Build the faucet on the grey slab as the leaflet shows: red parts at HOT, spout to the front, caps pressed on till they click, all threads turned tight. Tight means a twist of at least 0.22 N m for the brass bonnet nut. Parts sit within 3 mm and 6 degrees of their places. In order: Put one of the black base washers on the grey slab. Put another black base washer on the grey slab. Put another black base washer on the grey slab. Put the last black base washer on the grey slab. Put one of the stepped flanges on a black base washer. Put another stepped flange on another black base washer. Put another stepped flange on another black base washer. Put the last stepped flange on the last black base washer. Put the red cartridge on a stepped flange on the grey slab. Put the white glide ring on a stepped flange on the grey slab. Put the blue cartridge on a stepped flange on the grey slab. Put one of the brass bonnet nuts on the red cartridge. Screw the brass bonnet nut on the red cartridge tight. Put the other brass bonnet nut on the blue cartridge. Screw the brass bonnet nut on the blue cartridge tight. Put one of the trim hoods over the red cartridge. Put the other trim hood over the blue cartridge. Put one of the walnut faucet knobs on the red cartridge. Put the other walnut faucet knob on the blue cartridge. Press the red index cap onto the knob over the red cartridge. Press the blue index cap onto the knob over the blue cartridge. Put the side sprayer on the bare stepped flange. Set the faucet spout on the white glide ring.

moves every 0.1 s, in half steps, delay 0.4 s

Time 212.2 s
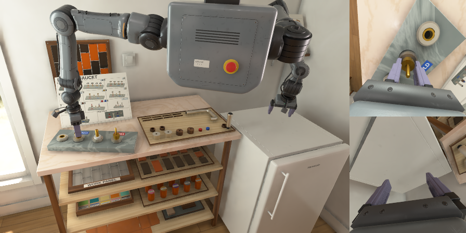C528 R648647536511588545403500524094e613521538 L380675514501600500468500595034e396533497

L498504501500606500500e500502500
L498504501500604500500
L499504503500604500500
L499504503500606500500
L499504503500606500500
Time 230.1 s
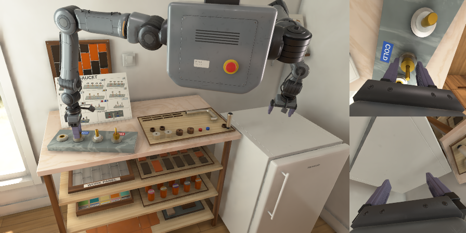C528 R648647536511588545403500524094e613521538 L379676513501600500516500401045e397533504

L500500500500392500500
L500498500500392500500
L500500500500392500500e497500486
L500500500500392500500
L501500502500392500500
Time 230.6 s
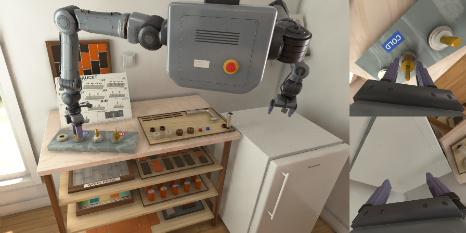C528 R648647536511588545403500524094e613521538 L379676513500600500573500432045e397533503

L499500498500392500500
L500500500500392500500
L500500500498392501500
L498500501499392503500
L500500500501392502500
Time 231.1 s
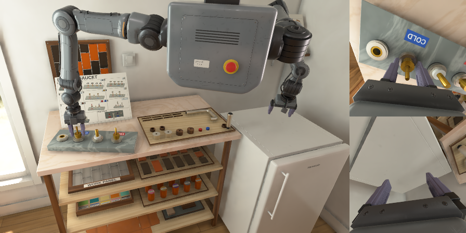C528 R648647536511588545403500524094e613521538 L379676514500600500596500529045e397533501

L500500500500392500500
L500500500500392500500
L500500500500392500500
L499500498500394500500e497502486
L500500500500394500500
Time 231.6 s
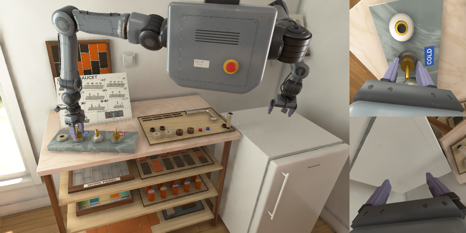C528 R648647536511589545403500524094e613521538 L379676514500600500523500597045e396533500

L501500502500392500500
L500500500500392500500
L500500500500392500500
L500500500498392501500
L500500500498392501500
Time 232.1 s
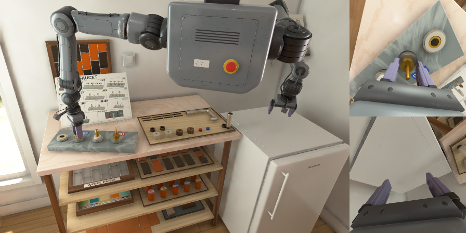C528 R648647536511589545403500524094e613521538 L379676514500600500428500570045e396534498

L500500500500392500500e499500484
L500500500501392502500
L500500500500392500500
L500500500500392500500
L500500500500400500500
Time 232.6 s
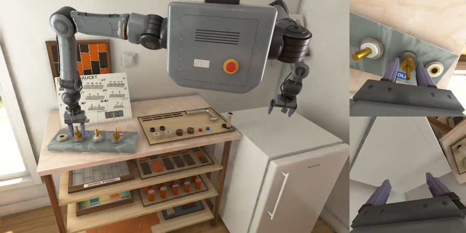C528 R648647536511588545403500524094e613521538 L379676514500600499401500484045e396534496

L500500500500438500500
hold
hold
L500500500500500500460
L500500500500500500460
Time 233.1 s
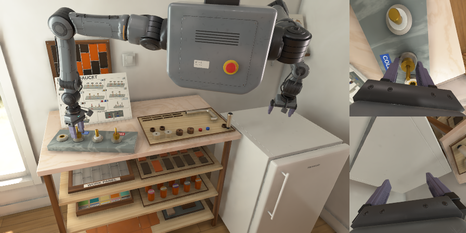C528 R648647536511589545403500524094e613521538 L379676514500600500467500405045e395535493

L500502500500500500460
L500502500500500500460
L501500502500500500490
L500500500500500500490
L500500500500500500490
hold
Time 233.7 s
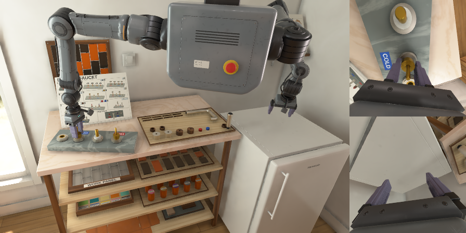C528 R648647536511589545403500524094e613521538 L379676514500600500471500404036e395535493

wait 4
L501500502500546500500
L501500502500592500500
L500500500500606500500
L500500500500608500500e500500506
L500500500500608500500
L500500500499608498500
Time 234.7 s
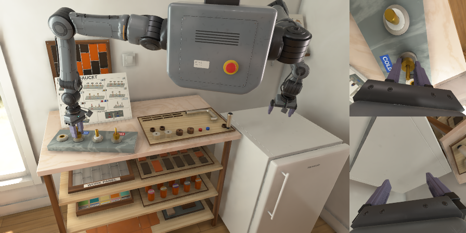C528 R648647535511589545403500524094e613521538 L379676514500600499449500414034e395535493

L500500500499608498500
L500500500499606498500
L500500500499606498500
L500500500499608498500
L500500500499608498500
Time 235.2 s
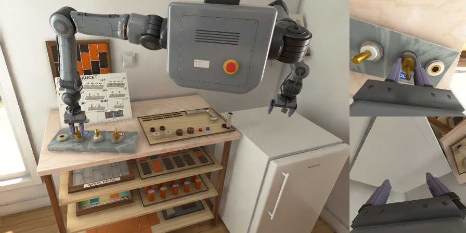C528 R648647536511588545403500524094e613521538 L379676514500600499400500501034e396534496

L498500501499608498500
L498500501502608499500e499500498
L501500502502610499500
L501500502500610500500
L500500500500602500500
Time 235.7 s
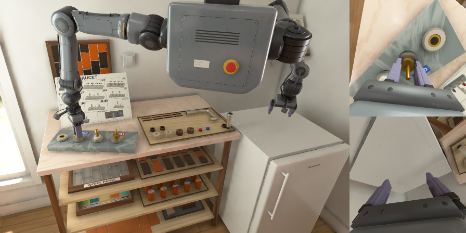C528 R648647536511589545403500524094e613521538 L379676514500600499449501586034e396534499

L500500500498564501500
L500500500500522500500
hold
hold
L500500500500516500500
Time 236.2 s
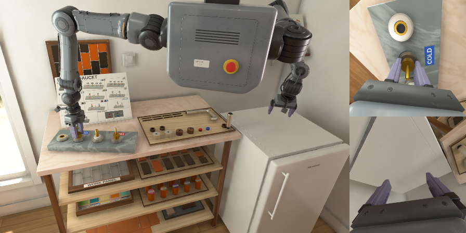C528 R648647536511589545403500524094e613521538 L379676514500600500541500591034e396534500

L500500500500530500500
L500500500500534500500
L500500500500532500500
L500500500500532500500
L500500500500532500500
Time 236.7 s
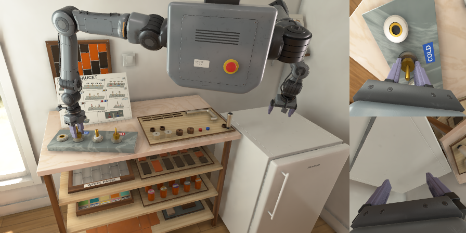C528 R648647536511589545403500524094e613521538 L379676514500600500551500586034e396534500

L500500500500534500500
L500500500500532500500
L500500500500520500500
hold
hold
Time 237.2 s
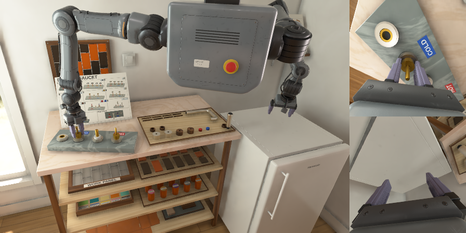C528 R648647536511588545403500524094e613521538 L379676514500600500574500567034e396533501

L500500500500510500500
L500500500500518500500
L500500500500520500500
L500500500500520500500
L500500500500514500500
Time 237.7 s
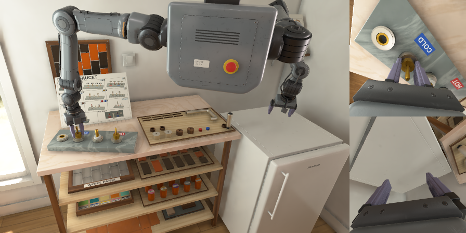C528 R648647536511589545403500524094e613521538 L379676514500600500582500557034e397533501

hold
hold
L500500500500502500510
hold
hold
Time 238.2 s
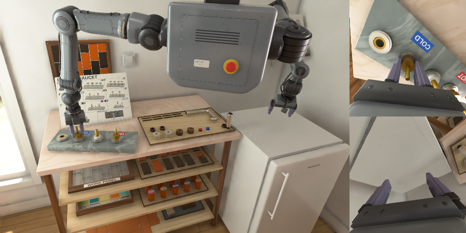C528 R648647536511588545403500524094e613521538 L379676514500600500589500545034e397533501

hold
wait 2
L500496500
L500474500
L500446500
L504422501500496500500e504434463
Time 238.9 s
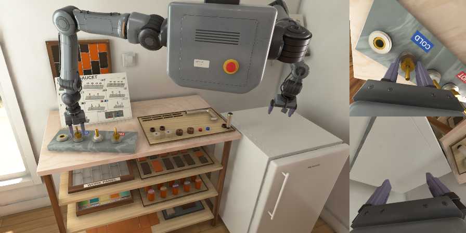C528 R648647536511589545403500524094e613521538 L379676514500600500589500545044e397533501

L516412505499490498510e510424454
L552438510499486498500
L590472516500486500500
L608494518500486500500
L608500518500484500500
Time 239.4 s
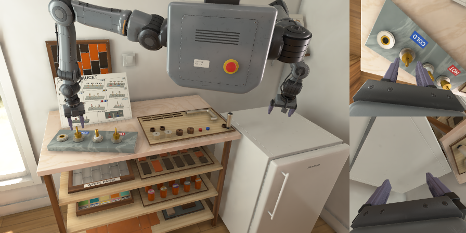C528 R648647536511588545403500524094e613521538 L380663514500600500588500547044e397523496

L606502519500484500500
L608504520499484498500
L608506520499484498500
L606504519500484500500
L606504519500484500500
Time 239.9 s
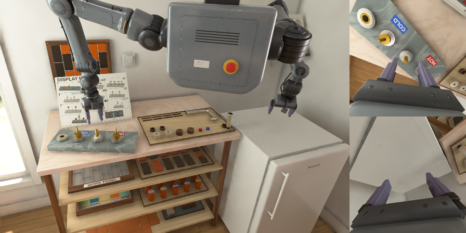C528 R648647536511589545403500524094e613521538 L405657518499600500581500559054e399516492

L606504519500486500500
L608504518500486500500
L608504518500484500500
L606506519498484501500
L604510520498484501500
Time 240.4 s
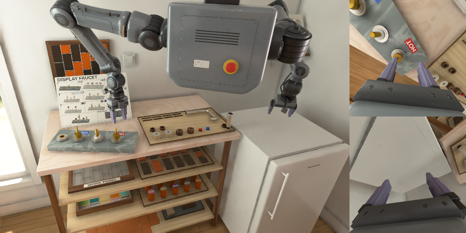C528 R648647536511588545403500524094e613521538 L435658523500600500571500571054e397526498

L601522518500484500500e540602573
L594538516500484500500e553598575
L574556513500486500500e551586557
L551566508500488500500
L528560501500492500500
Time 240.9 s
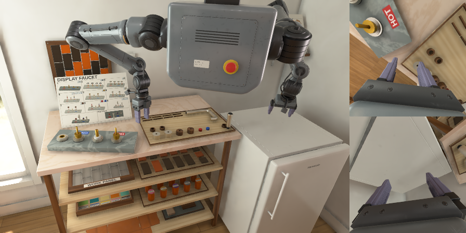C528 R648647536511588545403500524094e613521538 L465660529500600500560500580054e400549514

L513544502
L503524501
hold
hold
hold
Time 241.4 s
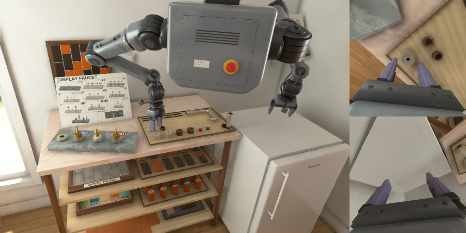C528 R648647536511589545403500524094e613521538 L481675531500600500551500586054e413571527

L502522499
L502542499
L502544499
L500536500500500500460
L500522500500500500460
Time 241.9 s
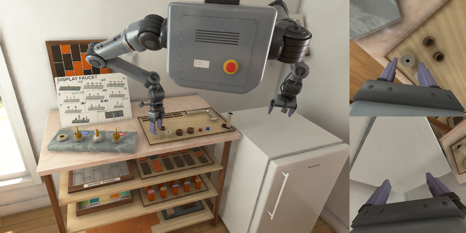C528 R648647536511588545403500524094e613521538 L481677531500600500551500586054e413573527

L500508500500500500460
hold
L500500500500500500460
L500500500500500500490
L500500500500500500490
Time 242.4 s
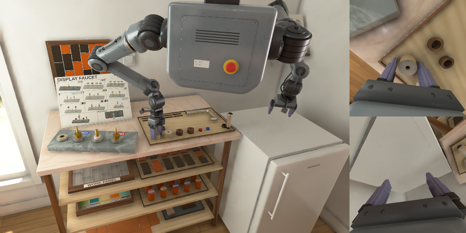C528 R648647536511589545403500524094e613521538 L481687531500600500551500586054e416577526

L500500500500500500490
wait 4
L497476499500494500500
L495450498500488500500
L487434498500478500500
L484424495500470500500
L478422493500466500500
L472424493500466500500
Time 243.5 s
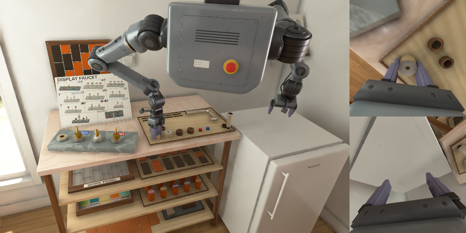C528 R648647535511589545403500524094e613521538 L481685531500600500549500587043e415576526

L460432488500466500500
L449442481498466501500
L438456479498466501500
L429468478500466500500
L424480475500466500500
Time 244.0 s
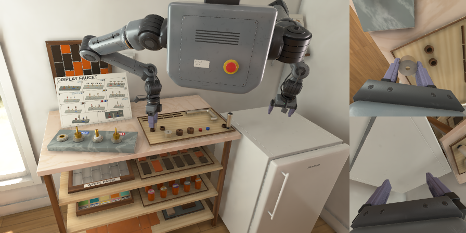C528 R648647536511588545403500524094e613521538 L476664529500600500524500597043e407564523

L423490473500466500500
L423494473500466500500
L421494474500466500500e496424444
L424498475502468499500
L433502478502470499500
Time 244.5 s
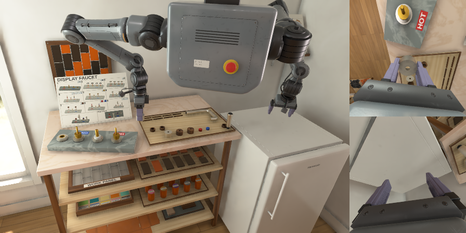C528 R648647536511589545403500524094e613521538 L458653523500600499491500600043e398540508

L457516485500482500500
L483526493
L497520499
hold
hold
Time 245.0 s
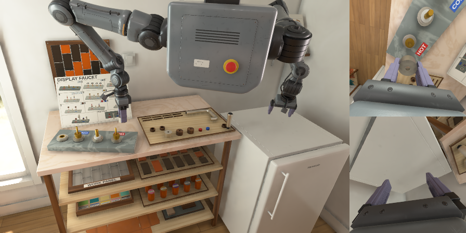C528 R648647536511589545403500524094e613521538 L439652517500600500462500593043e397521495

hold
L490504495
L477508489
L475512488
L480518490
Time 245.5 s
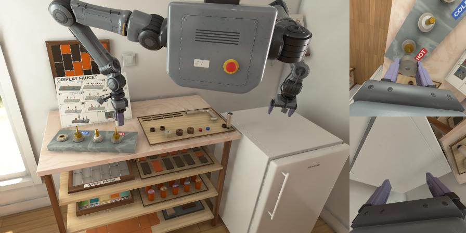C528 R648647536511589545403500524094e613521538 L435656516500600500458500591043e397523496

L490524495
L495528498
L497528499
L500524500
L500512500
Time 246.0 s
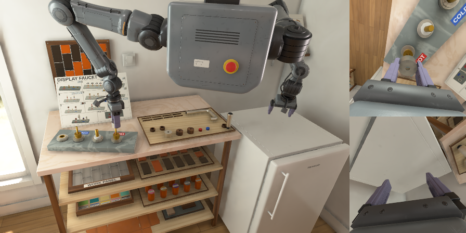C528 R648647536511589545403500524094e613521538 L430659514500600500458500591043e397523496

hold
hold
hold
L500500500
L500504500
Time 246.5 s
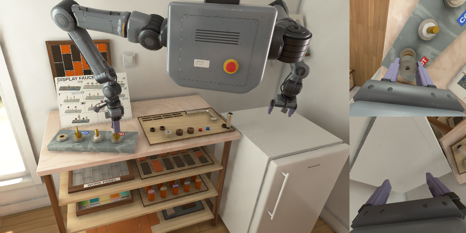C528 R648647536511589545403500524094e613521538 L429666513500600500458500591043e397528499

L500508500
L500510500
L500510500
L500510500
L500508500
L500508500
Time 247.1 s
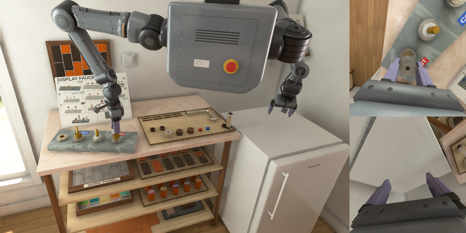C528 R648647536511589545403500524094e613521538 L429667513500600500458500591043e397529500

L500510500
L500510500
L501508502
L500508500
L500510500
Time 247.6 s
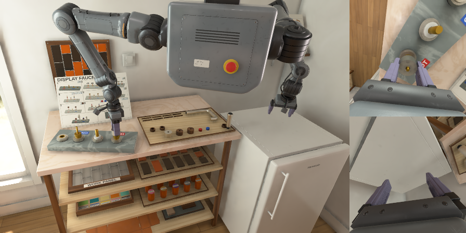C528 R648647536511589545403500524094e613521538 L429670513500600500458500591043e397532501

L500510500
L500508500
L499508498
L499510498
L500510500
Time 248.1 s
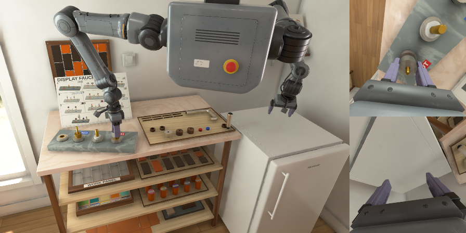C528 R648647536511589545403500524094e613521538 L429673513500600500458500591043e397534503

L500510500
L500510500
L500508500
hold
L500500500
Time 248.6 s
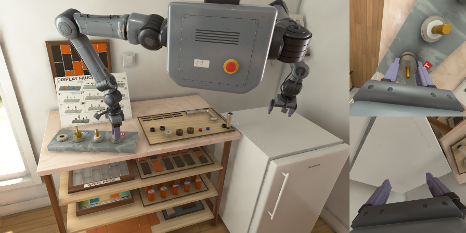C528 R648647536511589545403500524094e613521538 L429676513500600500458500591043e397537504

hold
hold
hold
hold
hold
L500500500500500500510
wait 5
L500490500
L500468500
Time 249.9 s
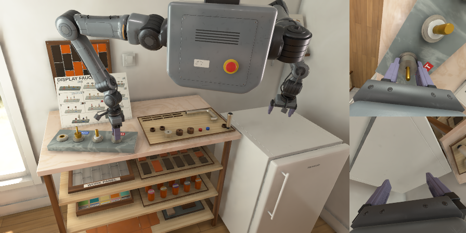C528 R648647536511588545403500524094e613521538 L429677513500600500458500591043e397538504

L499442503
L501422502500502500500
L522428507500506500500
L560462520500508500500
L589490531500510500500
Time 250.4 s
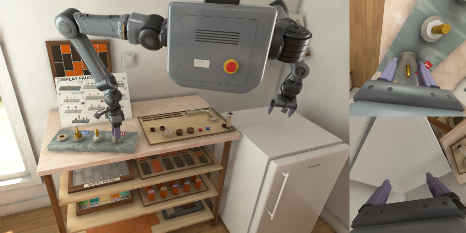C528 R648647536511588545403500524094e613521538 L429675513500600500458500591053e397535503

L596502535500510500500
L594504534500510500500
L594504534500510500500
L596504535500510500500
L596506535500510500500
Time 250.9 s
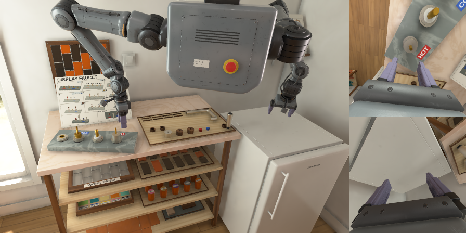C528 R648647536511588545403500524094e613521538 L441660517500600500463500593053e397529501

L594506534498510501500
L593508532498510501500e563588578
L593512532500510500500e573580577
L591522532500510500500e578574568
L579536526500508500500
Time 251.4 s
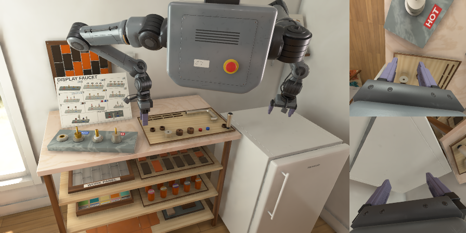C528 R648647536511588545403500524094e613521538 L467661527500600500472500596053e402554517

L558552520500508500500
L535556511
L516548505500502500500
L505532502
L500514500
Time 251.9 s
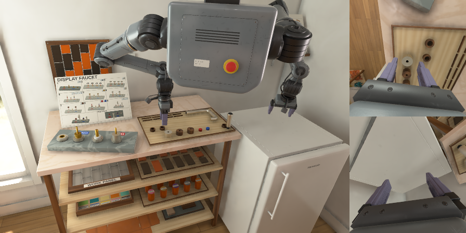C528 R648646536511588545403500524094e613521538 L492666535500600500481500598053e422576535

hold
L500500500
hold
L500510500
L500530500
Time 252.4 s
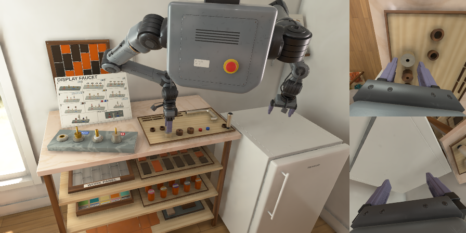C528 R648647536511589545403500524094e613521538 L497677537500600499484501599053e427583536

L499542498
L499542498
L500530500500500500460
L500514500500500500460
L501504502502500499460
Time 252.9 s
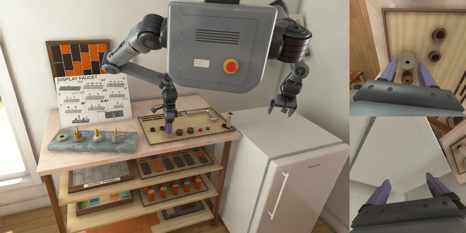C528 R648647536511588545403500524094e613521538 L497681537500600499484501599053e428584536

hold
L500500500
L500500500500500500490
L500500500500500500490
L500500500500500500490
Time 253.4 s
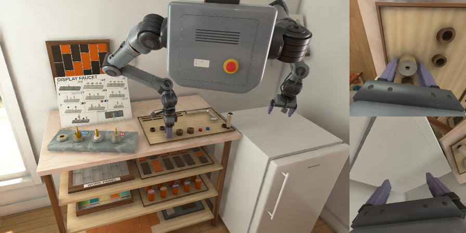C528 R648647536511588545403500524094e613521538 L498687537500600500484500599053e429586534

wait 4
L497474499
L493444498500496500500
L485420499500492500500
L475408496498492501500e472452512
L461404496498490501500e464440506
L446410497499490503500e453426497
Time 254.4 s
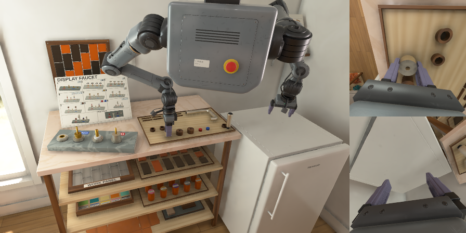C528 R648647535511589545403500524094e613521538 L497683537500600500483500599043e428585534

L425432498500490500500e436416467
L408456502500488500500e424414437
L397476501498488501500e427416421
L395490502500490500500
L393496503500490500500
